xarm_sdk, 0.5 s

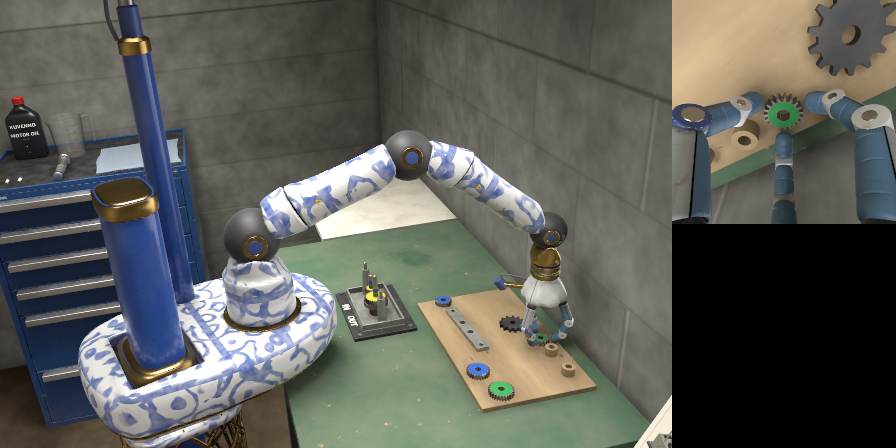R 590 -255 32, 1 0 -100, 99 16 1, 42, tips 0 -29 147, 25 14 147, -25 14 147. Base. Camera -353 -1115 891, 43 80 -42, 86 -50 -7
arm.set_servo_cartesian([590.3, -254.6, 31.5, 179.6, -0.1, 99.0])
arm.set_gripper_position(250)
arm.move_thumb(0.0, -29.2, 146.7)
arm.move_index(25.0, 14.2, 146.9)
arm.move_middle(-24.8, 14.4, 146.8)
base.move(0.0, 0.0, 0.0)

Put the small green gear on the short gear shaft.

arm.set_servo_cartesian([590.5, -254.2, 25.5, 179.5, -0.1, 99.1])
arm.set_gripper_position(83)
arm.move_thumb(0.0, -20.4, 146.7)
arm.move_index(16.8, 9.2, 146.9)
arm.move_middle(-16.6, 9.3, 146.8)
base.move(-0.1, 0.0, 0.0)
